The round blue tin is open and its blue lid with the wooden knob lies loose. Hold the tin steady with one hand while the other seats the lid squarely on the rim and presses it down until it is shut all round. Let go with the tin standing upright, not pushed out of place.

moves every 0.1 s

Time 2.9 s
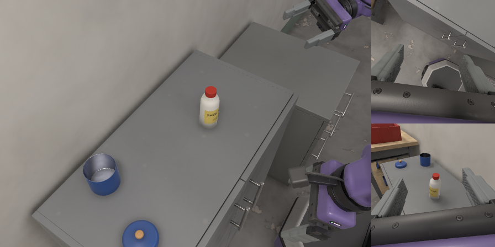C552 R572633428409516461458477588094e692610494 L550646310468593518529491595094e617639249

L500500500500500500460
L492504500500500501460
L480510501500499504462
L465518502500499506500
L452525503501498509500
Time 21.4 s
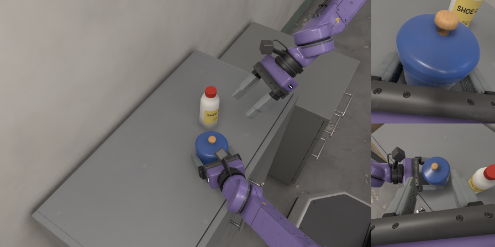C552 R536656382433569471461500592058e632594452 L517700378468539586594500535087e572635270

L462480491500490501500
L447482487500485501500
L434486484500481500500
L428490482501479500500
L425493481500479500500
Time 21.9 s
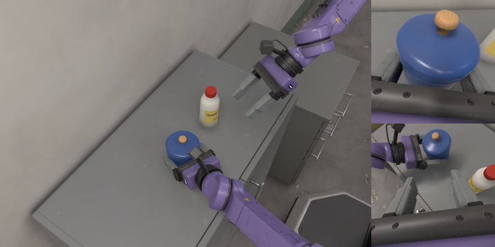C552 R536656382433569471461500592058e632594452 L494694373450539577584500555087e570636271

L424496480500478500500
L423497480500478500500
L424500480500478500500
L425503479500478501500
L426505479500478501500
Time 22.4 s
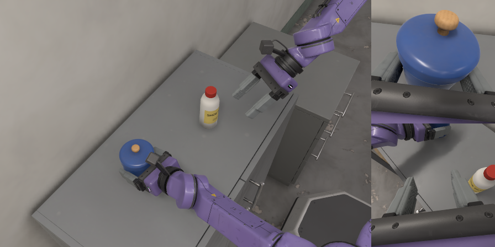C552 R536656382433569472461500592058e632594452 L464694365429539559564500577087e565645281

L431509480500479500500
L438512483500481500500
L454517488500487500500
L469518492
L483513495
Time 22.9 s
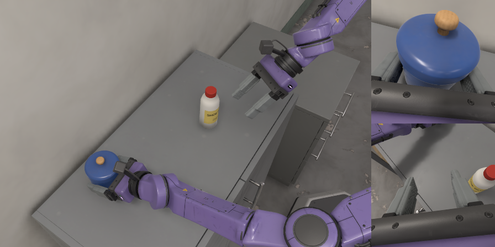C552 R535656382433569472461500592058e632594452 L443700360419539544548499588087e559651299

hold
R501500500 L498500499499499500500
hold
hold
hold
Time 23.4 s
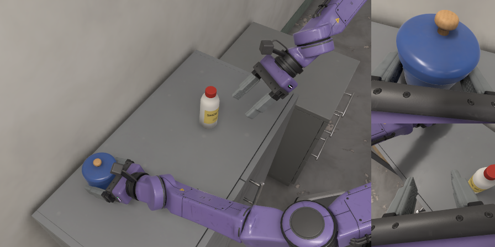C552 R536656382433569471461500592058e632594452 L441701359419539543547500588087e557650302

hold
L500500500500500500510
hold
hold
hold
L506499498
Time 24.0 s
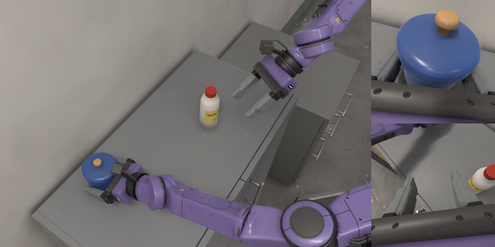C552 R536656382433569471461500592058e632594452 L441701359419539543547500588094e557650302

L514495494
L525488487e521514462
L533480481e526509451
L538473477
L540468477e524484447
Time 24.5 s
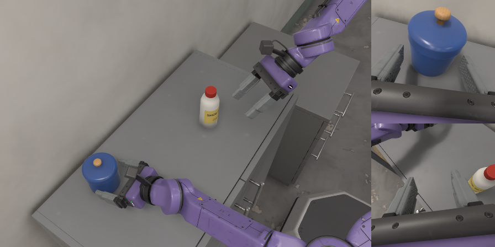C552 R536656382433569471461500592058e632594452 L452695353419539543546500589094e565654288

L538468480e520472452
L534471483e516466460
L526479488e511471472
L515488493e507482484
Le503491493
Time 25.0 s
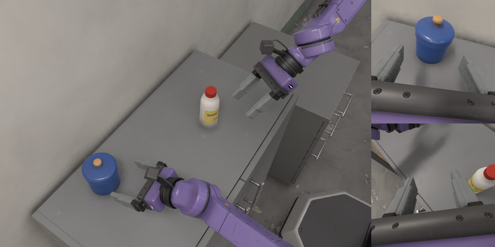C552 R536656382433569471461500592058e632594452 L464685347419539543547500588094e571643273

hold
hold
L501500500
hold
hold
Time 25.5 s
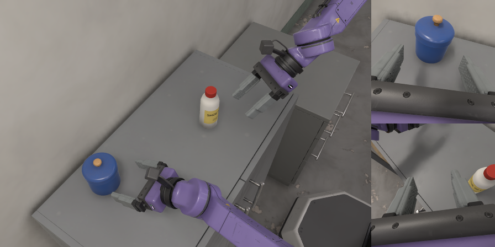C552 R536656382433569471461500592058e632594452 L464685347419539543547500588094e571642272

hold
hold
hold
hold
hold
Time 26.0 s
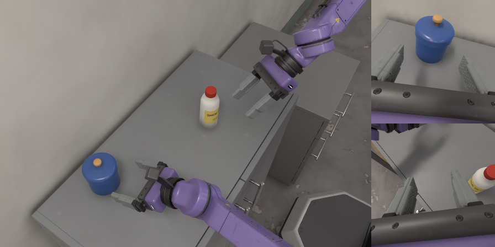C552 R536656382433569471461500592058e632594452 L464685347419539543547500588094e571642272

hold
hold
hold
hold
hold
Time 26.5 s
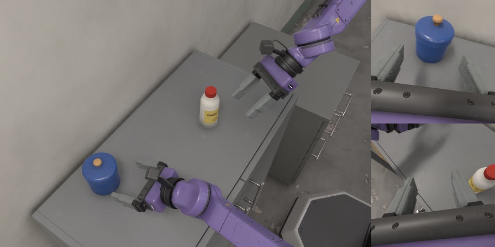C552 R536656382433569471461500592058e632594452 L464685347419539543547500588094e571642272

done
